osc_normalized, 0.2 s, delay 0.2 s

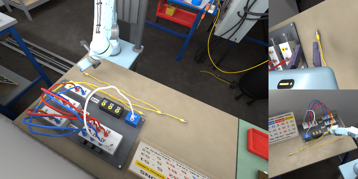R 444 86 89, 9 -53 -84, -98 9 -16, 32. Camera 833 500 665, -54 -17 -82, -43 90 9

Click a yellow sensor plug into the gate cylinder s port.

[-0.052, 0.048, -0.032, -0.179, 0.081, 0.101, 0.10]
